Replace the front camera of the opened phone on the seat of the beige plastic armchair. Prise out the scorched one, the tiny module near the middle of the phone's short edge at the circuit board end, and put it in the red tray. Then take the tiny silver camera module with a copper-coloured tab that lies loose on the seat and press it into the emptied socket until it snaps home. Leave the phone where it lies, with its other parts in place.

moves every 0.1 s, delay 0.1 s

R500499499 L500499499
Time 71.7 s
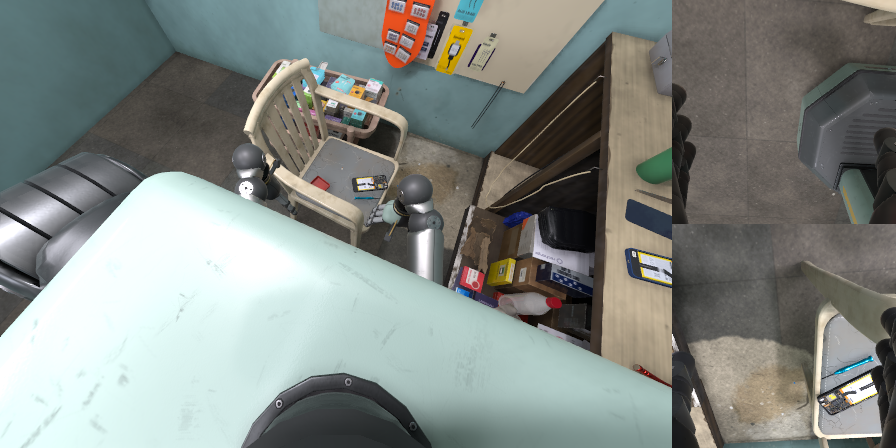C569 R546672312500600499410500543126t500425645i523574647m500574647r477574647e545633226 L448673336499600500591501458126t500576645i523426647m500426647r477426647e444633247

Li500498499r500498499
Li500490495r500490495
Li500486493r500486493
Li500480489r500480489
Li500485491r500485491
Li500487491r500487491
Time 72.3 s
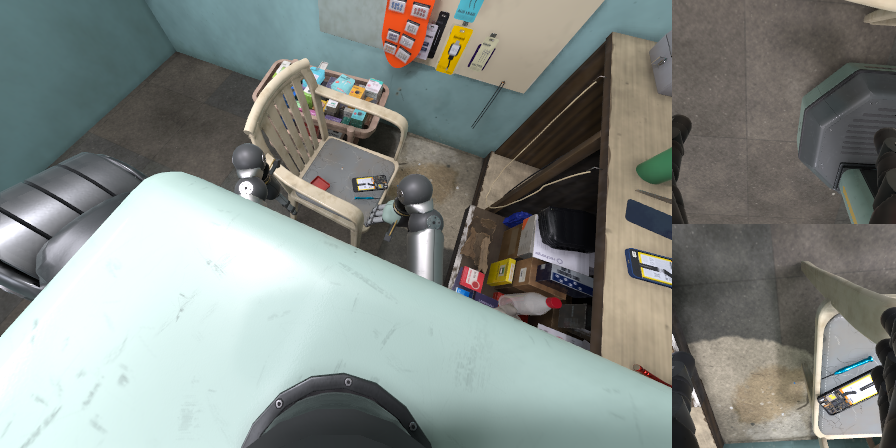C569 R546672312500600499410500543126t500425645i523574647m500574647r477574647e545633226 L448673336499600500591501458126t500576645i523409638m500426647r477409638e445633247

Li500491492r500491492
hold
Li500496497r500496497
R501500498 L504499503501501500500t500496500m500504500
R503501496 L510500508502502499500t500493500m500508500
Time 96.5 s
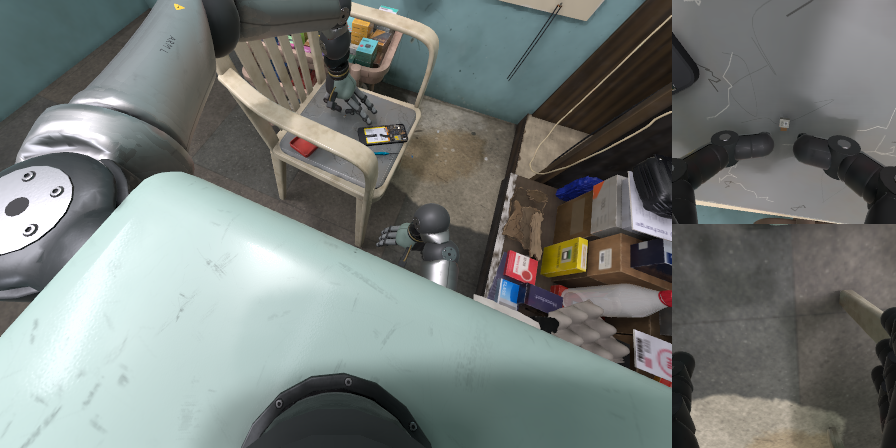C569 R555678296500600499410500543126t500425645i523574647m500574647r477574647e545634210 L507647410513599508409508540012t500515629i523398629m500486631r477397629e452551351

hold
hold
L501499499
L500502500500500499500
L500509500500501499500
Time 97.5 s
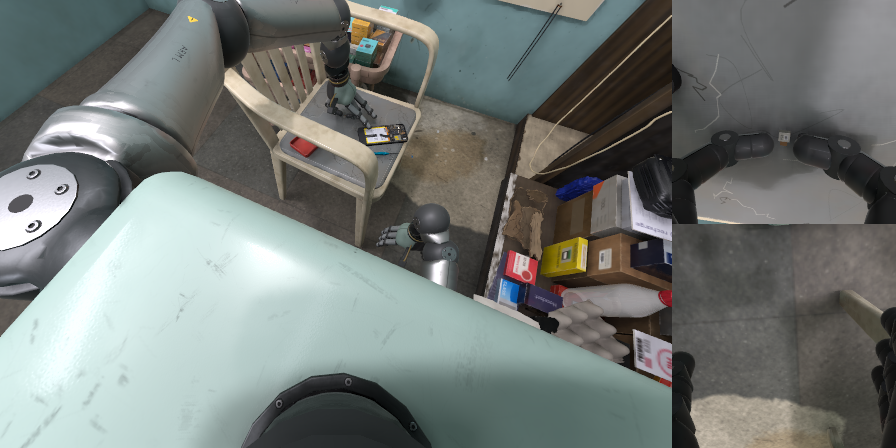C569 R555678297500600499410500543126t500425645i523574647m500574647r477574647e545634210 L508653411514599509410509542012t500515629i523398629m500486631r477397629e454555351

L500500499
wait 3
Lt500497500m500504500
Lt500495500m500505500
Lm500505500
Lt500496500m500505500
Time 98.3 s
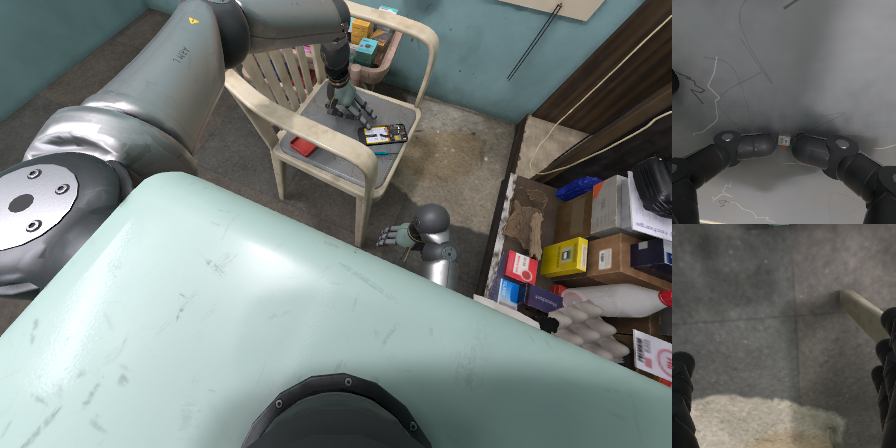C569 R555678297500600499410500543126t500425645i523574647m500574647r477574647e545634210 L508654411514599509410509542008t500513629i523398629m500488631r477397629e454555351

Lt500496500m500505500
Lt500496500m500505500
Lt500500499i500501501m500503498r500502502
Li500503503r500504504
Li500504503r500505504
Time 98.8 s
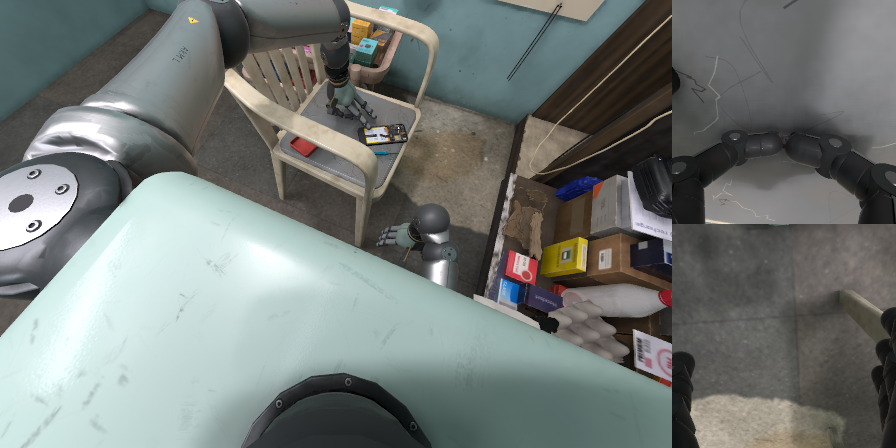C569 R555678297500600499410500543126t500425645i523574647m500574647r477574647e545634210 L508654411514599509410509542002t500510630i523398629m500491632r477397629e454555351

Li500505504r500503502
Li500505504r500501501
L500497499m500501499r500503502
L500494499
L504490498500500500500r500502502
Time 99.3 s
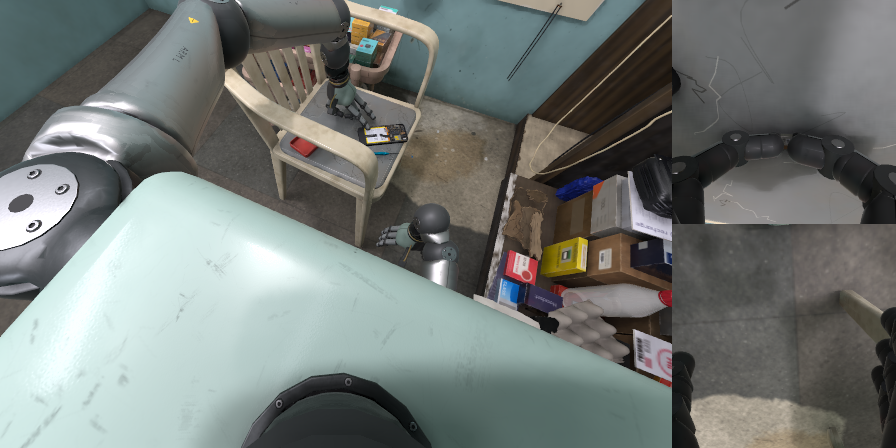C569 R555678297500600499410500543126t500425645i523574647m500574647r477574647e545634210 L508654411514599509410510542002t500512629i523401632m500492631r477401632e454555351

L513486494500499500500t500498499m500502499r500501501
L525484488500496500500
L538484483500490500500r500500499
L546487480500485500500r500500499
L551490478500482500500r500501500e538499495
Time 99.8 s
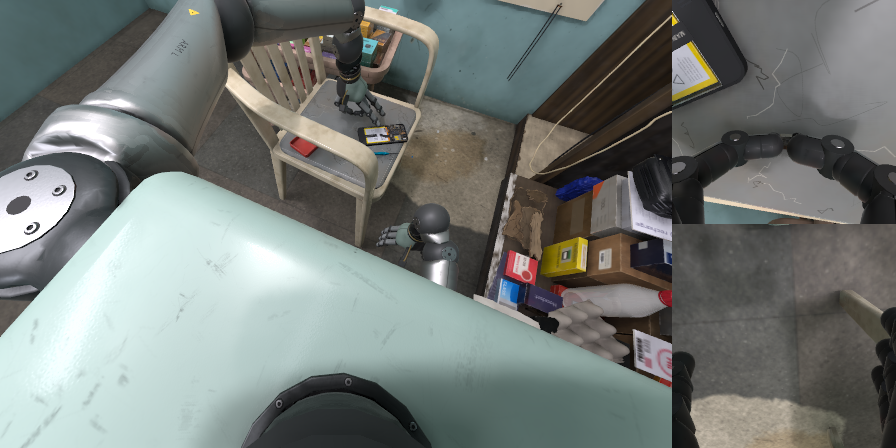C569 R555678297500600499410500543126t500425645i523574647m500574647r477574647e545634210 L518647407514599509407510535002t500511629i523404635m500492631r477405635e458553351

L550495478500481500500e542501492
L550498478501481500500
L549501478501482500500
L549505478500483500500
L542507481500488500500
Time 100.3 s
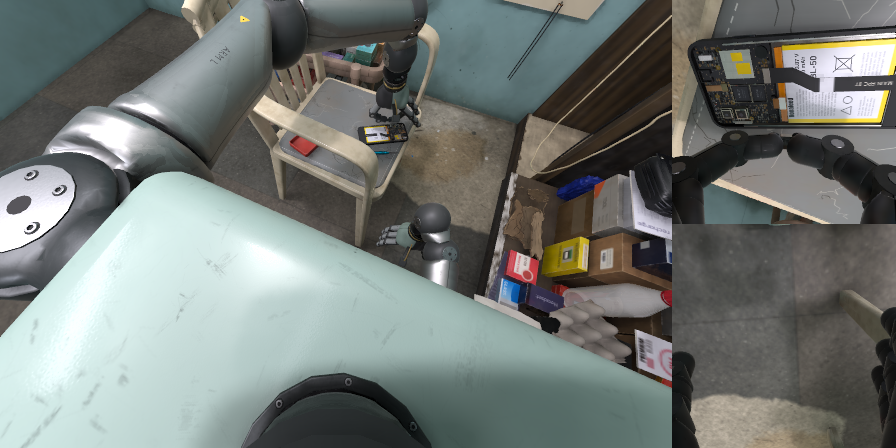C569 R555677297500600499410500543126t500425645i523574647m500574647r477574647e545634210 L546644395510599514401510501002t500511629i523404635m500492631r477406635e481553346

L530508486500494500500
L515506493
L505502497
hold
hold
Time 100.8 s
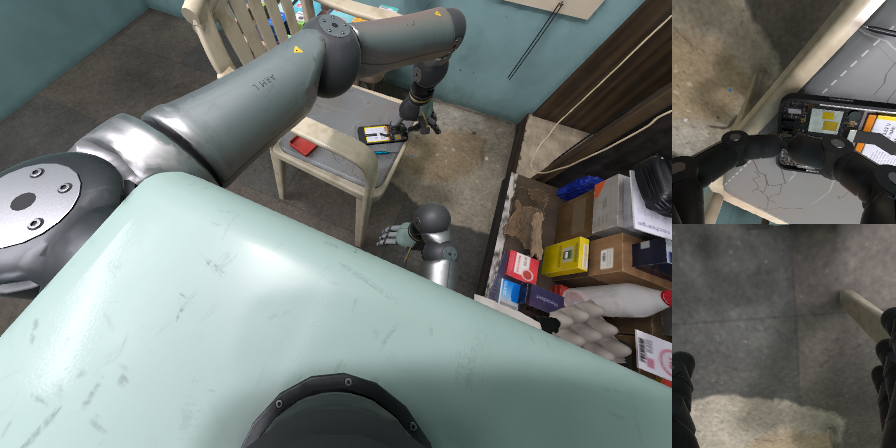C569 R555677297500600499410500543126t500425645i523574647m500574647r477574647e544634210 L559648390508599515401510489002t500511629i523404635m500492631r477406635e498557336

hold
hold
hold
L499500499
hold
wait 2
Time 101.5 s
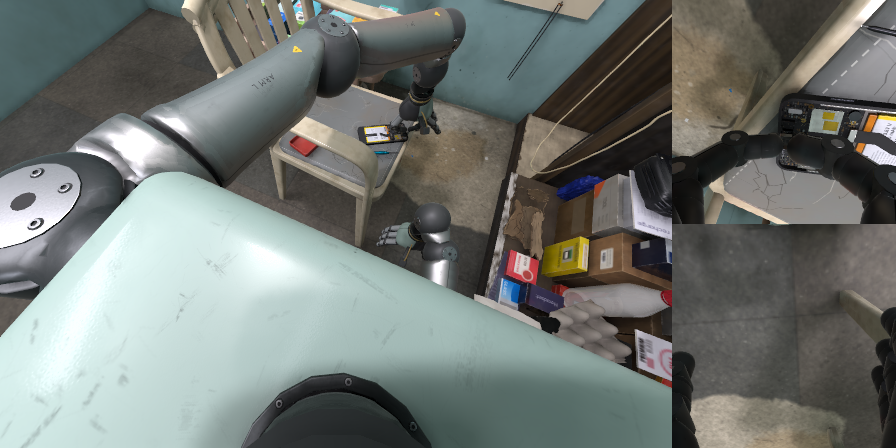C569 R555677297500600499410500543126t500425645i523574647m500574647r477574647e544634210 L560648390508599515401510489002t500511629i523404635m500492631r477406635e497557337

L499501500500499500500
L498504500
L499505499
L499504500
L499503499
L499502499
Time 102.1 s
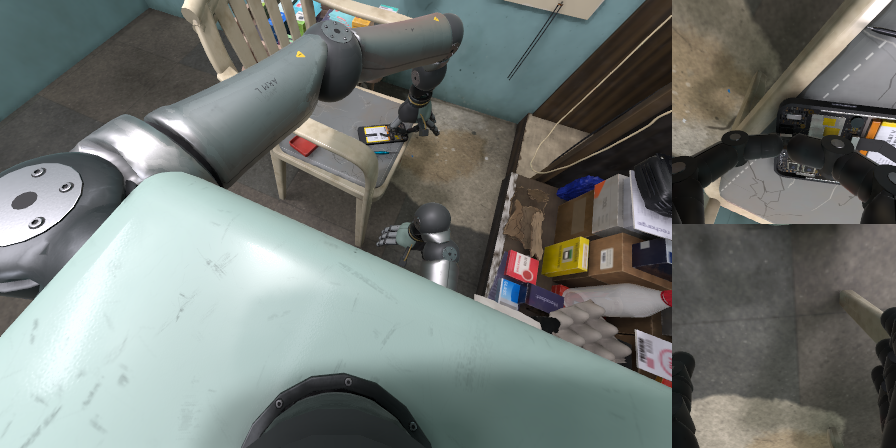C569 R555677297500600499410500543126t500425645i523574647m500574647r477574647e545634210 L559650390508599515401510488002t500511629i523404635m500492631r477406635e498559336

hold
hold
hold
L499500499
hold
L499501499
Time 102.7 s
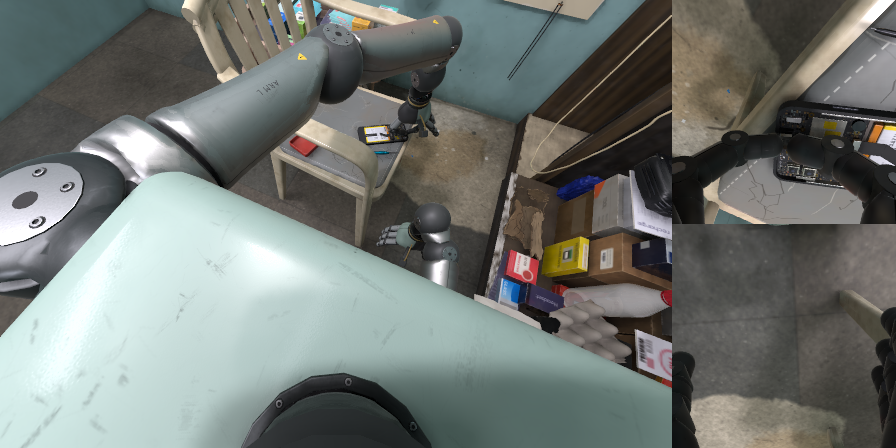C569 R555677297500600499410500543126t500425645i523574647m500574647r477574647e545634210 L559651390508599515401510488002t500511629i523404635m500492631r477406635e499559335

hold
L499500499
hold
hold
Lt500499500m500501500
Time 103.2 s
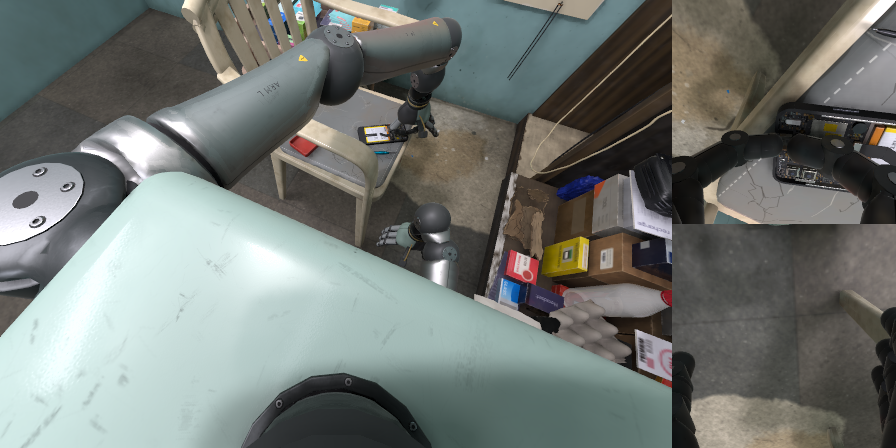C569 R555677297500600499410500543126t500425645i523574647m500574647r477574647e545634210 L559652390508599515401510488002t500511629i523404635m500492631r477406635e499559335

Lt500500501m500501500
Lt500501500m500499500
hold
Lt500502500m500498500
Lt500503500m500498500
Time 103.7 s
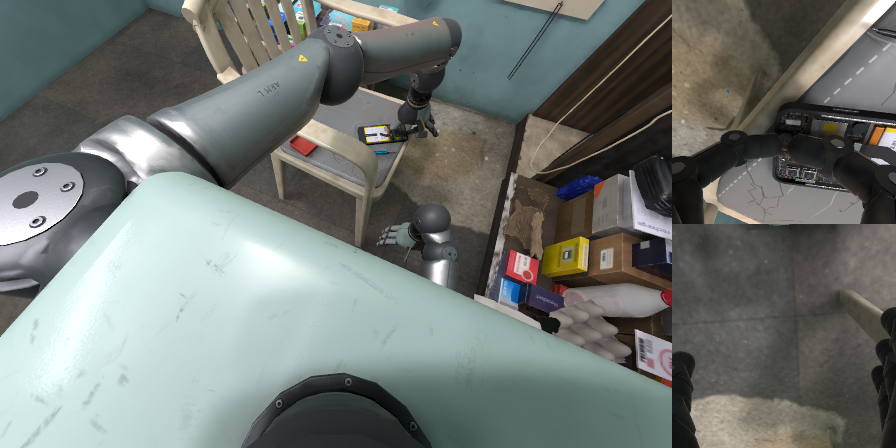C569 R555677297500600499410500543126t500425645i523574647m500574647r477574647e545634210 L559652390508599515401510488003t500511629i523404635m500491631r477406635e499559335

Lt500506500m500496500
Lt500504500m500496500
Lt500502500m500496500
Lm500498500
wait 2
L498496499
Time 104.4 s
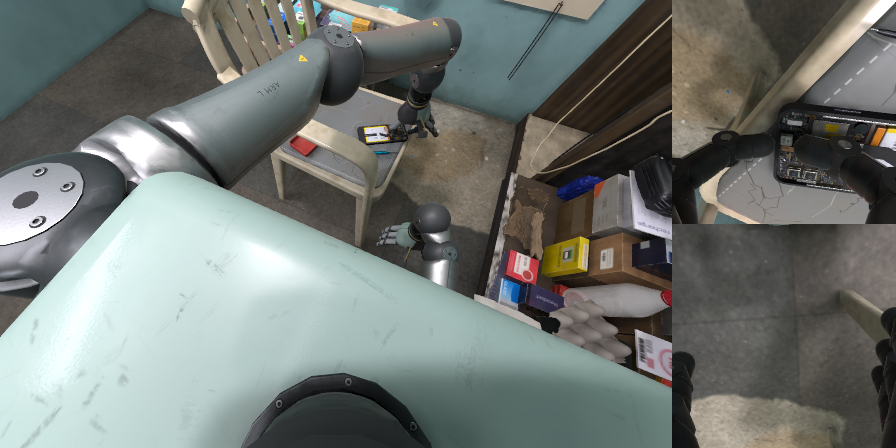C569 R555677297500600499410500543126t500425645i523574647m500574647r477574647e544634210 L559652390508599515401510488012t500516629i523404635m500486631r477406635e499560335

L496494499
L491495499i500498498r500497498
L487497499i500495496r500495496
L490500500i500494496r500494496
L496502499i500495496r500495496
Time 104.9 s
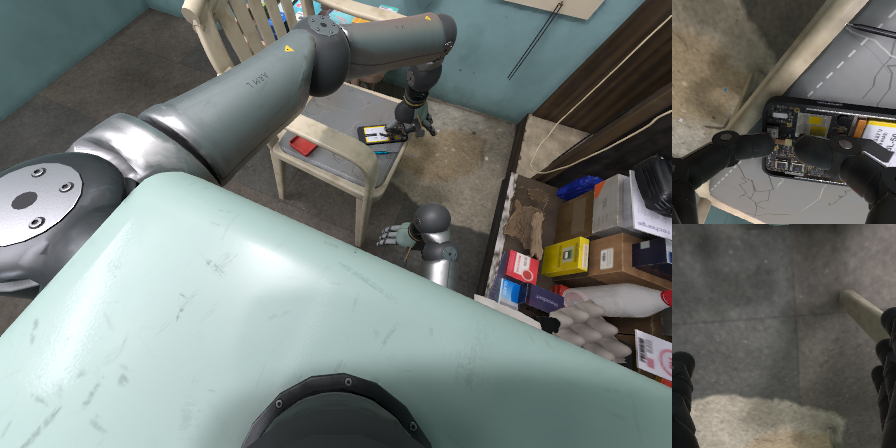C569 R555677297500600499410500543126t500425645i523574647m500574647r477574647e544634210 L556650390508599515401510488012t500516629i523403634m500486631r477404634e493558339

L500503498r500496497
L500503499i500499499
L499503499i500497497
L499503500
hold
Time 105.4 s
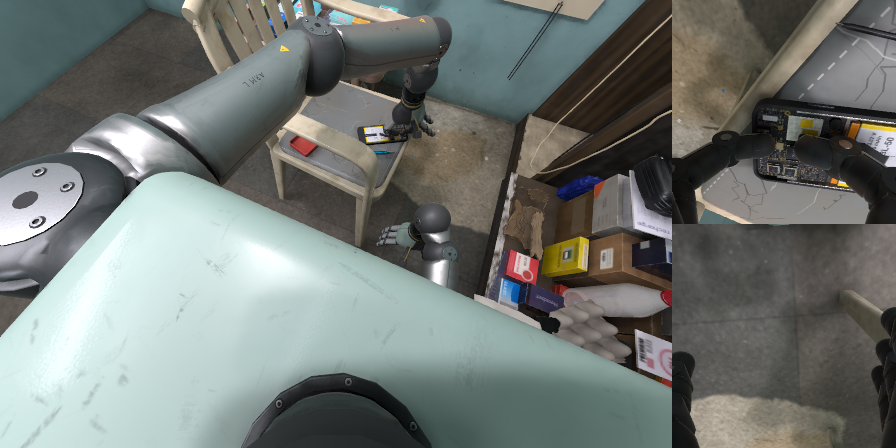C569 R555677297500600499410500543126t500425645i523574647m500574647r477574647e545634210 L555652390508599515401510488012t500516629i523400632m500486631r477397629e492559340

L499502499
L499498499m500499500
L499493499
L499486499
L500481500
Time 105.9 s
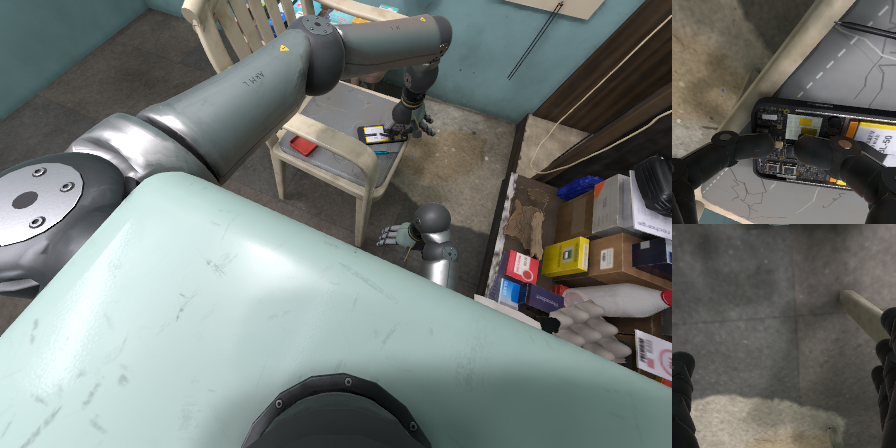C569 R555677297500600499410500543126t500425645i523574647m500574647r477574647e545634210 L555651390508599515401510488012t500516629i523400632m500486630r477397629e492558340

L500482500
L499487499i500496496
L499493499
hold
hold
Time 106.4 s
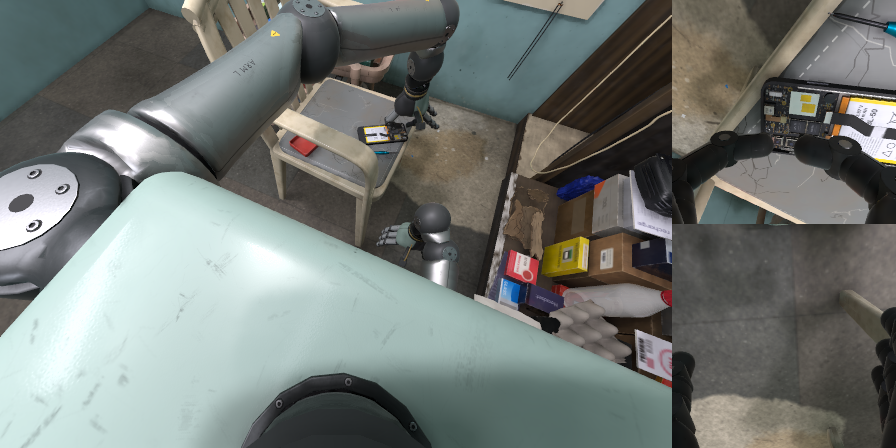C569 R555677297500600499410500543126t500425645i523574647m500574647r477574647e545634210 L555644390508599515401510488013t500516629i523400631m500486630r477397629e490555341

L500505499500500503500
L500510499500500505500
L501512498499500505500
L500511499500500504500e526507481
L500509499e515505488
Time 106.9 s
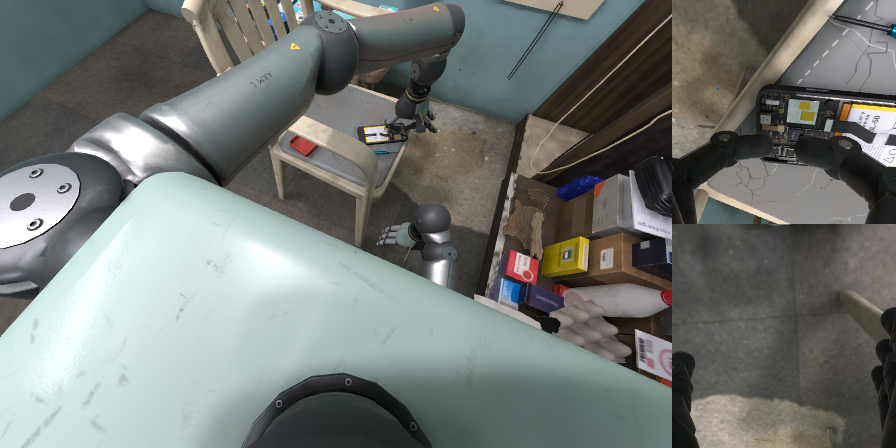C569 R555677297500600499410500543126t500425645i523574647m500574647r477574647e545634210 L555647390503599514401504488013t500516629i523400631m500486630r477397629e498557336

L499505500e507504494
L499504499e504505496
L500504499e503504496
L499503499
L499502499
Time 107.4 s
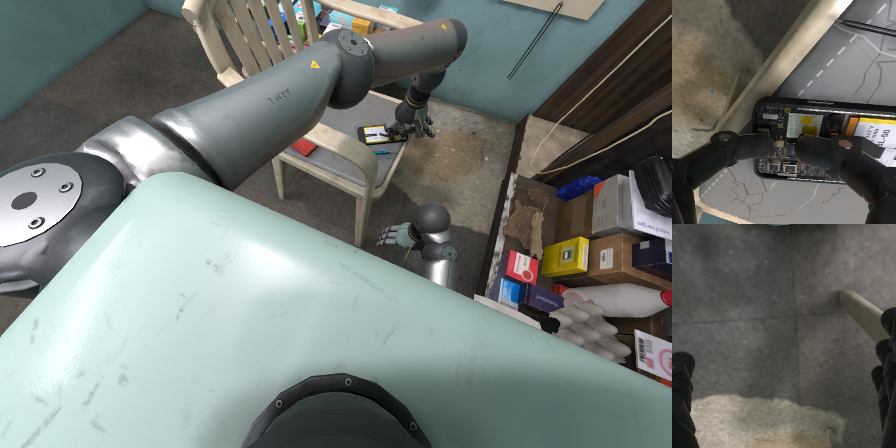C569 R555677297500600499410500543126t500425645i523574647m500574647r477574647e545634210 L555652390501599514401502488013t500516629i523400631m500486630r477397629e503559332

Lm500500501
hold
hold
L498497499t500504500m500495502
L498491498t500509500m500490502
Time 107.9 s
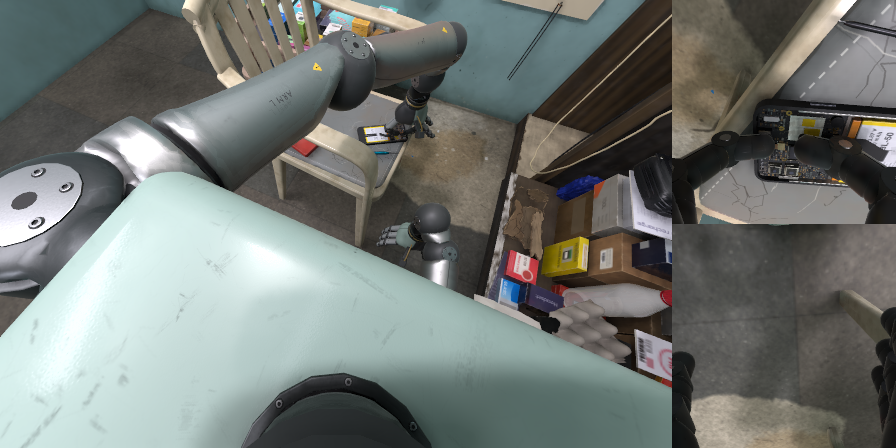C569 R555677297500600499410500543126t500425645i523574647m500574647r477574647e545634210 L556652390501599514401503488012t500516629i523400631m500486630r477397629e503559332

L498485498t500511500m500486501
L497480497t500509500m500491500
L494472493
L489464489m500499499e472470521
L486463485e468464519
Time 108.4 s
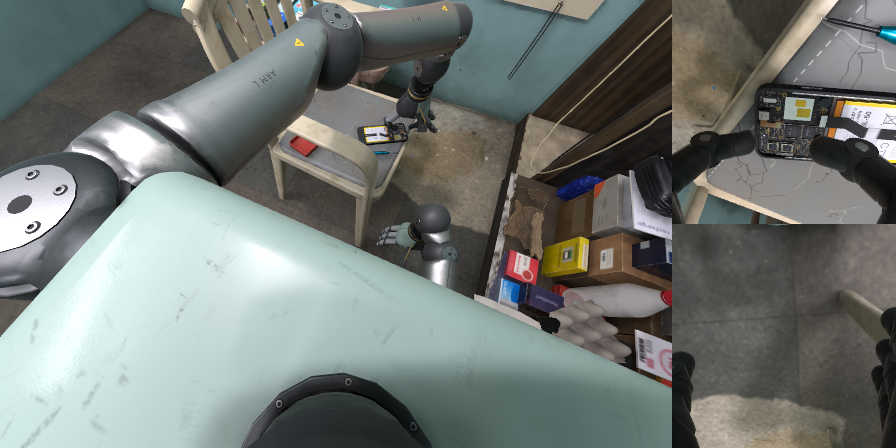C569 R555677297500600499410500543126t500425645i523574647m500574647r477574647e544634210 L554643388501599514401502488035t500526629i523400631m500474631r477397629e496553338

L485467483e473465512
L488475486e482473506
L492483491e491482502
L496492496e497491500
L499497498e501497499
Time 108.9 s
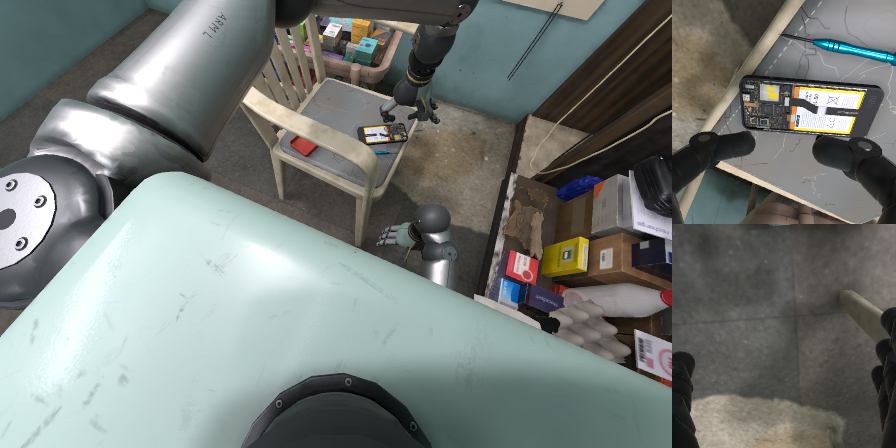C569 R555677297500600499410500543126t500425645i523574647m500574647r477574647e545634210 L548628381501599514401503488036t500528629i523400631m500474631r477397629e483536344

hold
hold
hold
hold
hold
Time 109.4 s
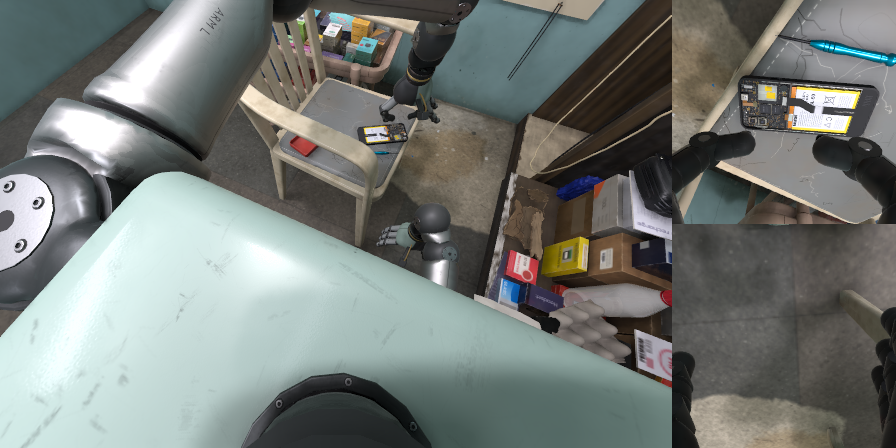C569 R555677297500600499410500543126t500425645i523574647m500574647r477574647e545634210 L548628381501599514401503488036t500528629i523400631m500474631r477397629e483535344

hold
hold
hold
hold
hold
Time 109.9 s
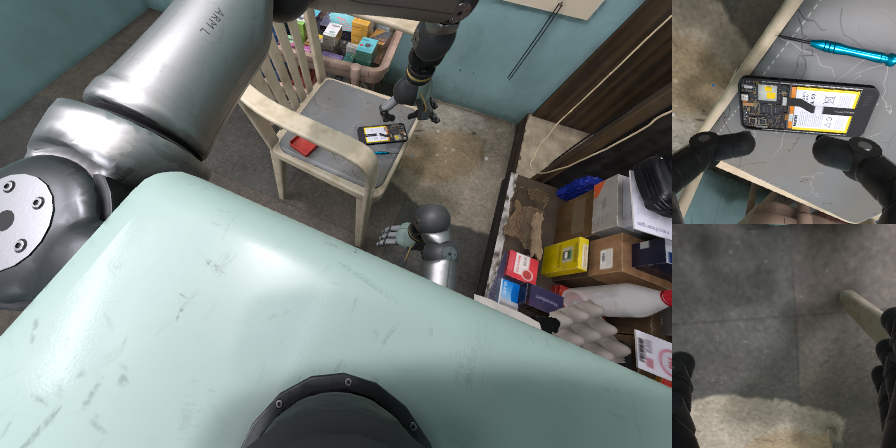C569 R555677297500600499410500543126t500425645i523574647m500574647r477574647e545634210 L548628381501599514401503488036t500528629i523400631m500474631r477397629e483535344

done
